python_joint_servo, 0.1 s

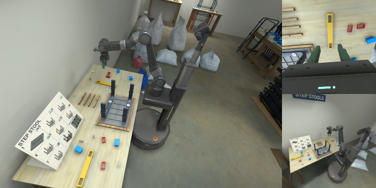R joints -6 35 70 0 75 5, 605 -10 240, -1 0 -100, 1 -100 0, 50. Torso joints 410. Base. Camera 225 1137 1047, -1 -73 -68, -98 -13 16
arm.servo_j([-0.099, 0.618, 1.225, 0.006, 1.305, 0.089])
arm.gripper.move(0.050)
torso.move(0.410)
base.move(0.000, 0.000, 0.000)

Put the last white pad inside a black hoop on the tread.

arm.servo_j([-0.029, 0.729, 1.084, 0.001, 1.331, 0.020])
